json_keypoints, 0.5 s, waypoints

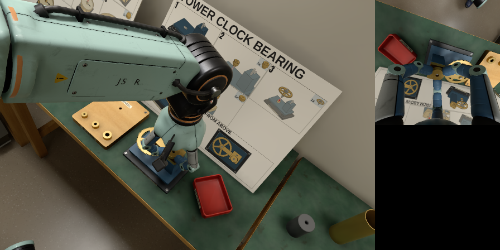R 546 37 92, 0 0 -100, -20 98 0, 19, tips 0 -18 132, 14 11 132, -15 8 132. Base. Camera 361 -189 612, 39 44 -81, 88 -43 19
{"arm": {"points": [545.0, 36.8, 211.6, 549.4, 17.6, 91.6, 541.6, 56.1, 91.6], "thumb": [0.0, -18.4, 131.9], "index": [14.0, 10.5, 132.0], "middle": [-15.0, 8.3, 132.0]}, "base": [0.0, 0.0, 0.000]}

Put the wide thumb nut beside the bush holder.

{"arm": {"points": [544.1, 35.1, 213.6, 555.7, 31.8, 93.6, 532.0, 38.7, 93.6], "thumb": [0.0, -10.9, 127.1], "index": [3.2, -1.4, 122.1], "middle": [-0.8, 1.4, 121.9]}, "base": [-0.1, -0.1, 0.000]}
